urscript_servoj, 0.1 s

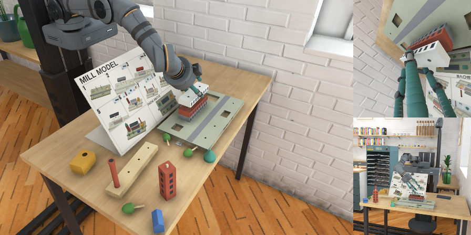R joints 42 -34 73 53 24 84 -56, 665 36 128, 0 71 -70, 0 -70 -71, 63. Torso joints 835. Base. Camera 1066 -731 650, -43 67 -61, 84 54 0
servoj([0.7326, -0.5929, 1.2668, 0.9325, 0.4202, 1.4607, -0.9752])
rq_move(130)
set_torso([0.835])
set_base([0.000, 0.000, 0.0000])

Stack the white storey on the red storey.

servoj([0.7275, -0.5865, 1.2851, 0.9239, 0.4248, 1.4538, -0.9809])
rq_move(148)
